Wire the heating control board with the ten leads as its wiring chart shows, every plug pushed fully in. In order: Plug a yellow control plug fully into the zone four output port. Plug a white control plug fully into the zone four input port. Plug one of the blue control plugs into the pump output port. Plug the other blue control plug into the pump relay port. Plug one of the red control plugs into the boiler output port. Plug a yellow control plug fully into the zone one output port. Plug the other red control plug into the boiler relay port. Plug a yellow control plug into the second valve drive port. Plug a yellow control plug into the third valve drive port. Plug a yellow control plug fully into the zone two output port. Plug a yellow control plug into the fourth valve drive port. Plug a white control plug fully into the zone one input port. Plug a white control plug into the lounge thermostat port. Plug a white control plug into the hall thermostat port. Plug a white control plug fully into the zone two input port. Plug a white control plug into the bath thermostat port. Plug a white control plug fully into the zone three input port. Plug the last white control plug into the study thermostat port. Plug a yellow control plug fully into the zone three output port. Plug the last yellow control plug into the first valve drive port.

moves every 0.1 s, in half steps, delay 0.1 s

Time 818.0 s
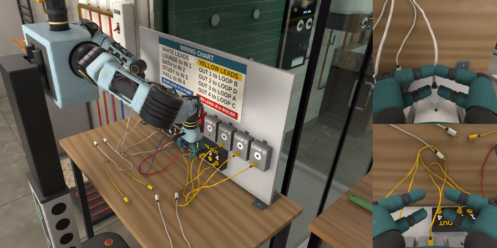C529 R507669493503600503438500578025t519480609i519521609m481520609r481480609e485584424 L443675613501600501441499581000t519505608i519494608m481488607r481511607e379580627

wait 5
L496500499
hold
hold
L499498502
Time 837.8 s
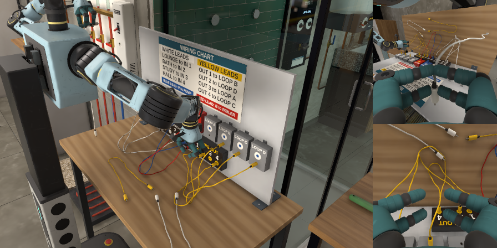C529 R507669493503600503438500578025t519480609i519521609m481520609r481480609e485584424 L394572600540581457449558564000t519504609i519493609m481488607r481511607e311570609

L583584469489506501500
L597584442493512515500
L603582418495518526500
L599580395497522536500
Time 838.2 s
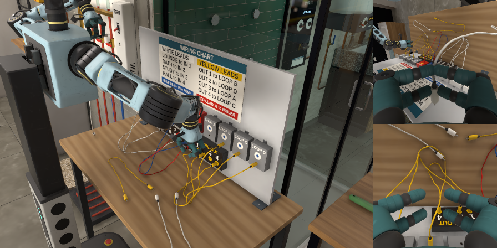C529 R507669493503600503438500578025t519480609i519521609m481520609r481480609e485584424 L405585598539577449452564560000t519504609i519493609m481488607r481511607e314570611

L590582380500522538500
L580594382509518537500e672512570
L570610395518510532500e665516549
L562630422530502524500e649518528
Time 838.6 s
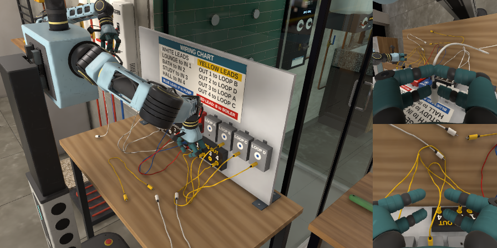C529 R507669494503600503438500578025t519480609i519521609m481520609r481480609e485584424 L420599581516582446447554565000t519504609i519493609m481488607r481511607e338571626

L555646444539496515500e631524515
L542656457547494509500
L531660458550492504500
L514660450553492501500
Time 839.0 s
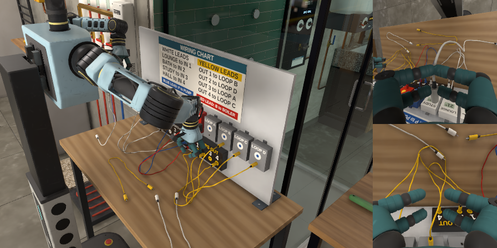C529 R507669493503600503438500578025t519480609i519521609m481520609r481480609e485584424 L430621571505592461441534573000t519504609i519493609m481488607r481511607e360574630

L502660443551494500500
L502660446547496499500
L512660456541496499500e615566451
L535656482531498499500
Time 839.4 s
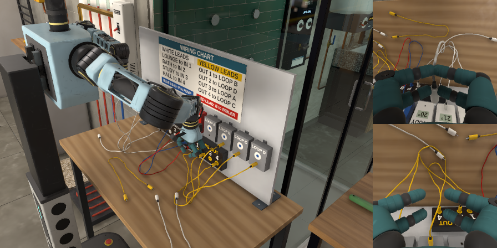C529 R507669493503600503438500578025t519480609i519521609m481520609r481480609e485584424 L432647564503599487438512578000t519504609i519493609m481488607r481511607e379582627

L556650506521498499500
L575642531
L588636547506502499500
L593632556501504498500
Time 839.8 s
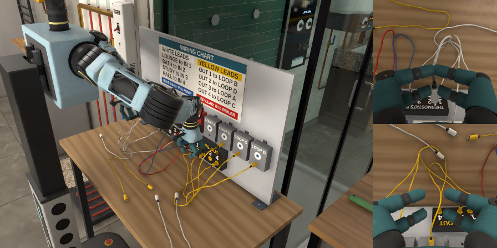C529 R507669493503600503438500578025t519480609i519521609m481520609r481480609e485584424 L440671563502600501437500578000t519504609i519493609m481488607r481511607e392593619

L597628559
L597624559500504497500
L592614558500504497500
L582588555500504497500e546540429
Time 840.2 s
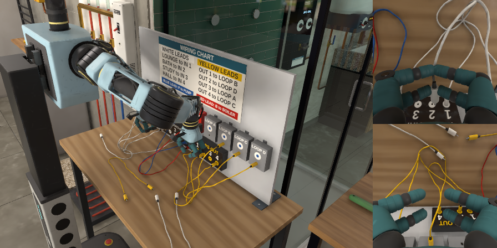C529 R507669493503600503438500578025t519480609i519521609m481520609r481480609e485584424 L455692572501600501438500579000t519504609i519493609m481488607r481511607e399602611

L567558548500504497500
L547530537501504498500
L531514525501504498500
L516506515
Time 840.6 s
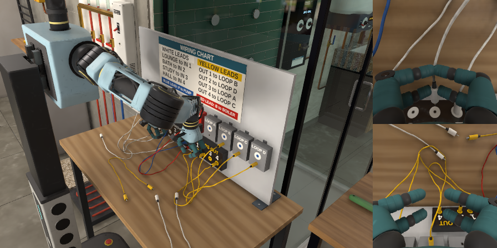C529 R508669493503600503438500578025t519480609i519521609m481520609r481480609e485584424 L467704580500600500440500580000t519504609i519494609m481488607r481511607e405607601

hold
hold
hold
hold
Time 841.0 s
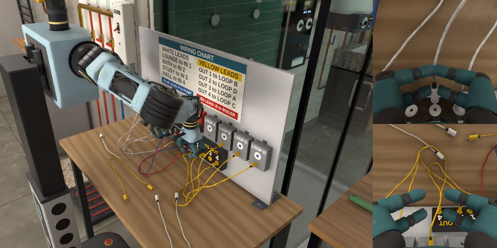C529 R507669493503600503438499578025t519480609i519521609m481520609r481480609e485584424 L469705581501600501441500581000t519504609i519494608m481488607r481511607e406608598

L502498501
L505498504500498497500
L506498505
L506498505
L507498508
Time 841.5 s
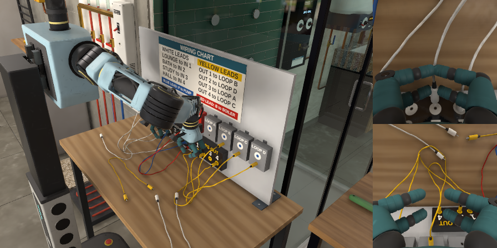C529 R507669493503600503438499578025t519480609i519521609m481520609r481480609e485584424 L470705582501600501441500580000t519504609i519494608m481488607r481511607e407608598

L507498508
L507498508
L507498508
L508496509
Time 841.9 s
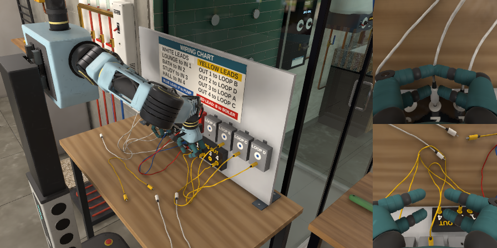C529 R507669493503600503438499578025t519480609i519521609m481520609r481480609e485584424 L471705583502600501440501580000t519504609i519494608m481488607r481511607e407608597

L510496510
L511496511
L513496513
L514498514
